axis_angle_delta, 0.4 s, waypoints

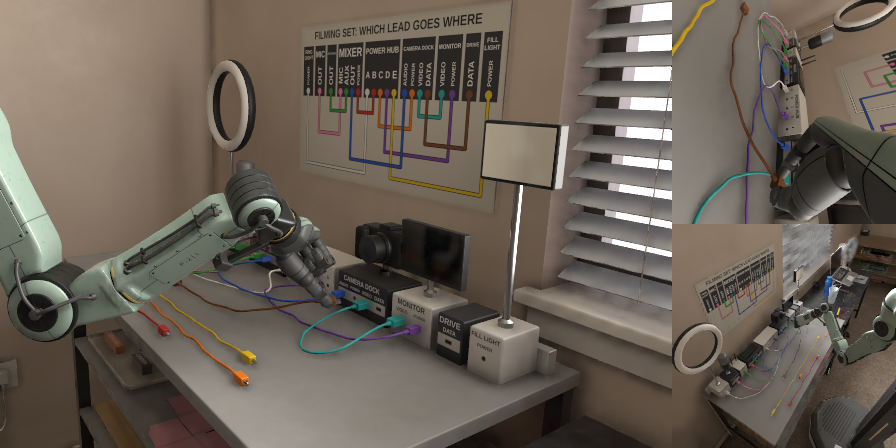R 637 -123 873, 54 -16 -82, 37 93 7, 5, tips 19 38 149, 21 72 150, 8 54 76, -13 51 68. Base. Camera 209 -1006 1217, 44 87 -22, 89 -45 3

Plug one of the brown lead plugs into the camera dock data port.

position: 3.5 -1.3 -0.9; rotation: 0.01 0.00 1.00 21.3; gripper: 0.0; thumb: 0.2 1.5 -0.4; index: 0.2 -1.4 -0.5; middle: 0.0 0.0 0.0; ring: 0.0 0.0 0.0
base: 0.0 0.0 0.0
